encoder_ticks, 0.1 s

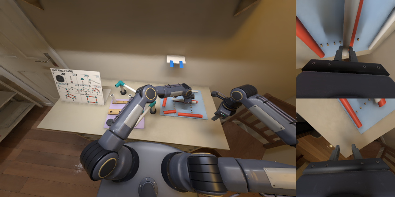R joints 85 49 96 111 -68 89 -29, 362 -379 211, -1 0 -100, 83 -56 -1, 39. L joints -27 91 30 41 -43 39 135, 567 -301 68, 21 -48 -85, 96 -5 26, 19. Torso joints 570. Base. Camera 46 5 775, 58 7 -81, 11 -99 0
3015,2608,3135,3315,1275,3064,1718,39,1741,3087,2384,2520,1556,2490,3589,19,570,0,0,2048

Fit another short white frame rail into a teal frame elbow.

3015,2609,3135,3315,1274,3064,1718,39,1755,3088,2439,2487,1577,2553,3459,0,570,0,0,2048
